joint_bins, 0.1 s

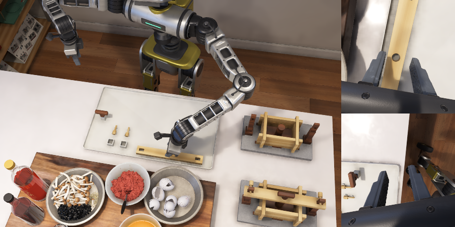R joints 107 66 -87 121 -74 102 -65, 351 -260 223, 0 0 -100, -84 -54 0, 34. L joints 81 57 -86 87 -81 72 -46, 505 267 72, 9 -31 -95, -96 -28 0, 41. Torso joints 483. Base. Camera 1036 612 1432, -44 -27 -86, -46 89 -4

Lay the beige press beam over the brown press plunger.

128 128 128 128 128 128 128 78 123 127 127 126 126 123 126 95 128 128 128 128
